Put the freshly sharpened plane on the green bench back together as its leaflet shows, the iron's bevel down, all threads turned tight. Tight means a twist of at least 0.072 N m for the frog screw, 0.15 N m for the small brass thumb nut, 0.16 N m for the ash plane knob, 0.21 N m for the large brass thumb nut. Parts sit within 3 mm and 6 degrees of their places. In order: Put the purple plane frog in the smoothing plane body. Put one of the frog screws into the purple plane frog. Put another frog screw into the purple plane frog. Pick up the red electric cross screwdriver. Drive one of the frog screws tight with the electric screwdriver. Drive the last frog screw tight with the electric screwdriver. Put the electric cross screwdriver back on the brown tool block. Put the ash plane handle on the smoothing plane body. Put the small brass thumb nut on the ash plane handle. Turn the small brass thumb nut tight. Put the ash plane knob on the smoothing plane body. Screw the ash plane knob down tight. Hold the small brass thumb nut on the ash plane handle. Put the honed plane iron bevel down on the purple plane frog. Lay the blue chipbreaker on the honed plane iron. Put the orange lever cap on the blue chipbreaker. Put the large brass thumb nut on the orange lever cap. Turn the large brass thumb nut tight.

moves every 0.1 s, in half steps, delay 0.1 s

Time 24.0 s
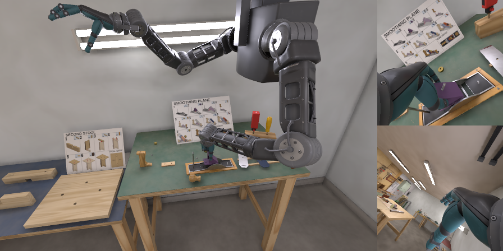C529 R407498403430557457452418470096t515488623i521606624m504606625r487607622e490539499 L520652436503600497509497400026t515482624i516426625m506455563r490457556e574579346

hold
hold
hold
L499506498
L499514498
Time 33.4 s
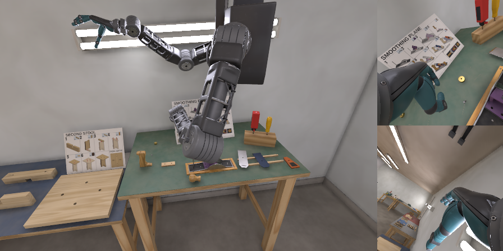C529 R379498476418557489444418492096t515488623i521606624m504606625r487607622e494539530 L496635460503600497469498405010t517471606i518435608m506457574r490459566e506575353

hold
hold
hold
L502510499500524500500
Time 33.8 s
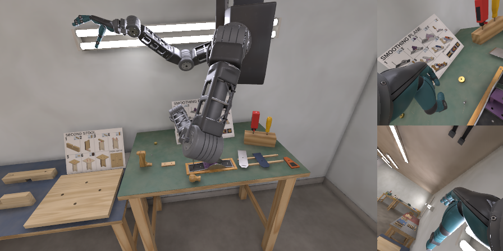C529 R380498475419557489444418492096t515488623i521606624m504606625r487607622e494539530 L496636460503600497469498405010t517471606i518435608m506457574r490459566e507575352

L504522499502548499500
L504526499503562500500
L507526500503564500500
L506528498503564500500
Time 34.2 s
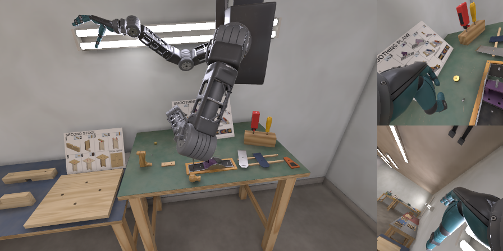C529 R380498476419557489444418492096t515488623i521606624m504606625r487607622e494539530 L497639460502600496445498417010t517471606i518435608m506457574r490459566e501576357

L506528501502562499500
L506528498500562500500
L506526498500564500500
L506526498502564499500
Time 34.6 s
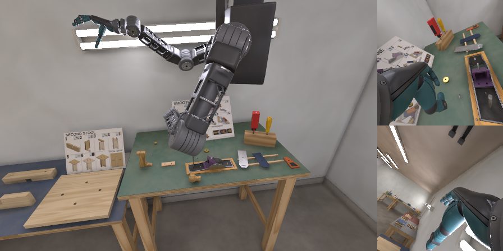C529 R380498475419557489444418492096t515488623i521606624m504606625r487607622e494539530 L498645459500600497414498448010t517471606i518435608m506457574r490459566e495577366

L507526500502562499500
L509528498502562499500
L506528498502562499500
L506528498502562499500
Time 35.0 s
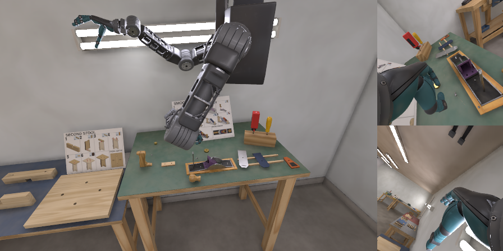C529 R380498475419557489444418492096t515488623i521606624m504606625r487607622e494539530 L500650459499600498400499490010t517471606i518435608m506457574r490459566e490578377

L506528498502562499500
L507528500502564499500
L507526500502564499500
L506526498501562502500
